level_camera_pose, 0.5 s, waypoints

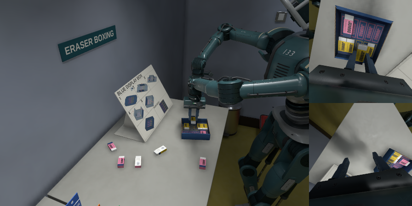R 233 618 1134, 0 100 0, 54 0 -84, 71. L 192 660 973, 0 100 0, -99 0 10, 25. Base. Camera 728, -1 50 87, 100 3 0
R558654533500600500554500416071 L548665493500600500401500510025 B500500500

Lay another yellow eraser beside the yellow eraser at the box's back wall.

R558654533500600499555500416071 L548670493500600500401500510022
